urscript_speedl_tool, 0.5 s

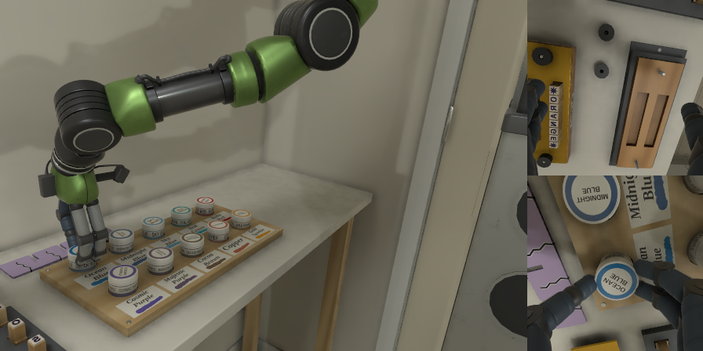R -267 332 562, 3 100 1, 73 -1 -68, 33, tips 0 -25 144, 12 25 147, -12 24 146. L -460 260 158, 10 99 3, 86 -7 -50, 126, tips 0 75 145, 12 -74 147, -12 -74 147. Base. Camera 378, 3 31 95, 100 -8 0

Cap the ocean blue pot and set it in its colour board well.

speedl(in_tool([0.002, 0.003, -0.073, 0.00, 0.00, 0.00]), a=5) # right
rq_move(158) # right
set_thumb([0.000, -0.042, 0.007]) # right
set_index([0.000, 0.040, 0.005]) # right
set_middle([0.000, 0.039, 0.005]) # right
speedl(in_tool([0.000, 0.000, 0.000, 0.00, 0.00, 0.00]), a=5) # left
rq_move(0) # left
set_thumb([0.000, 0.000, 0.000]) # left
set_index([0.000, 0.000, 0.000]) # left
set_middle([0.000, 0.000, 0.000]) # left
set_base([0.000, 0.000, 0.000])
